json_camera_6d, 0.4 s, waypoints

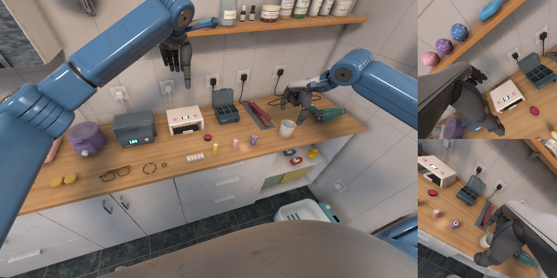R 366 -117 749, 1 71 71, -28 -68 68, 64, tips 22 6 177, 22 122 178, 9 62 106, -14 57 94, -30 56 85. L -105 -269 708, 0 70 71, 28 68 -67, 136, tips 22 15 175, 30 -149 177, 6 -149 178, -18 -150 173, -40 -147 146. Camera 692, 0 -70 -72
{"right": {"position": [0.366, -0.117, 0.749], "rotation": [-0.960, 0.205, -0.189, -0.279, -0.677, 0.681], "gripper": 0.064, "thumb": [0.022, 0.006, 0.177], "index": [0.022, 0.122, 0.178], "middle": [0.009, 0.062, 0.106], "ring": [-0.014, 0.057, 0.094], "little": [-0.030, 0.056, 0.085]}, "left": {"position": [-0.105, -0.269, 0.708], "rotation": [0.960, -0.200, 0.197, 0.280, 0.685, -0.673], "gripper": 0.136, "thumb": [0.022, 0.015, 0.175], "index": [0.030, -0.149, 0.177], "middle": [0.006, -0.149, 0.178], "ring": [-0.018, -0.150, 0.173], "little": [-0.040, -0.147, 0.146]}}

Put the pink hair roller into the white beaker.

{"right": {"position": [0.325, -0.105, 0.762], "rotation": [-0.960, 0.199, -0.195, -0.279, -0.685, 0.673], "gripper": 0.045, "thumb": [0.021, 0.020, 0.177], "index": [0.021, 0.111, 0.178], "middle": [0.009, 0.062, 0.106], "ring": [-0.014, 0.057, 0.094], "little": [-0.030, 0.056, 0.085]}, "left": {"position": [-0.105, -0.269, 0.708], "rotation": [0.960, -0.201, 0.195, 0.280, 0.685, -0.672], "gripper": 0.136, "thumb": [0.022, 0.015, 0.175], "index": [0.030, -0.149, 0.177], "middle": [0.006, -0.149, 0.178], "ring": [-0.018, -0.150, 0.173], "little": [-0.040, -0.147, 0.146]}}
